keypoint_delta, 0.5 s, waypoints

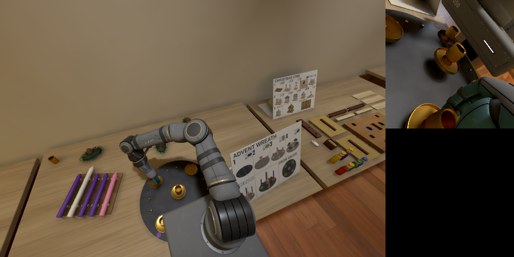R -189 705 303, -1 100 0, 68 1 -74, 24, tips 15 22 104, 18 59 105, 3 58 105. Base. Head -22 48. Camera 766, 0 74 67, 100 0 0

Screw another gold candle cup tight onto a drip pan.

R500499500545501491456500506t499514496i499492498m500496499 B500500500
